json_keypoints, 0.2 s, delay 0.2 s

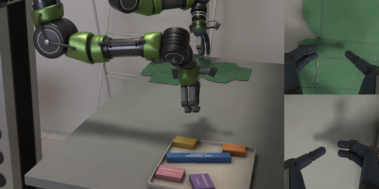R 576 -152 55, 22 11 -97, -6 -99 -12, 24, tips 0 -21 129, 12 20 131, -12 20 131. L 534 472 49, 21 -2 -98, -8 -100 0, 62, tips 0 40 139, 12 -39 140, -12 -39 140. Base. Camera 701 -1410 558, -21 91 -35, 97 23 2
{"right": {"points": [549.4, -165.1, 171.6, 576.8, -130.5, 57.8, 574.3, -174.4, 52.4], "thumb": [0.0, -21.1, 129.4], "index": [11.5, 20.3, 130.7], "middle": [-11.5, 20.3, 130.7]}, "left": {"points": [509.2, 473.6, 166.7, 530.7, 430.9, 49.3, 537.3, 512.6, 49.4], "thumb": [0.0, 39.8, 139.1], "index": [11.5, -39.2, 140.1], "middle": [-11.5, -39.2, 140.1]}, "base": [0.0, 0.0, 0.000]}

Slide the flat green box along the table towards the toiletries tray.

{"right": {"points": [549.5, -165.1, 170.8, 576.9, -130.5, 57.0, 574.4, -174.3, 51.7], "thumb": [0.0, -21.1, 129.5], "index": [11.5, 20.2, 130.7], "middle": [-11.5, 20.2, 130.7]}, "left": {"points": [521.5, 476.2, 146.4, 533.3, 434.3, 27.2, 539.9, 516.3, 27.5], "thumb": [0.0, 39.9, 139.0], "index": [11.5, -39.5, 140.1], "middle": [-11.5, -39.5, 140.1]}, "base": [0.0, -0.1, 0.000]}
